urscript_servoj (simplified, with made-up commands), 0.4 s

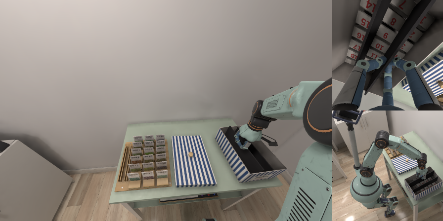R joints 31 15 107 4 47 -126, 378 -242 84, 1 -5 -100, -5 100 -5, 1, tips 0 -11 147, 5 5 146, -6 5 145. Torso joints 189. Base. Camera 62 203 622, 77 -6 -64, -8 -100 0
servoj([0.5399, 0.2603, 1.8663, 0.0747, 0.8253, -2.1996])
rq_move(252)
set_thumb([0.000, -0.011, 0.147])
set_index([0.005, 0.005, 0.146])
set_middle([-0.006, 0.005, 0.145])
set_torso([0.189])
set_base([0.000, 0.000, 0.0000])

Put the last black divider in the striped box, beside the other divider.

servoj([0.5354, 0.2847, 1.8834, 0.0766, 0.7821, -2.1991])
rq_move(255)
set_thumb([0.000, 0.002, 0.140])
set_index([-0.007, -0.005, 0.137])
set_middle([0.005, -0.003, 0.137])
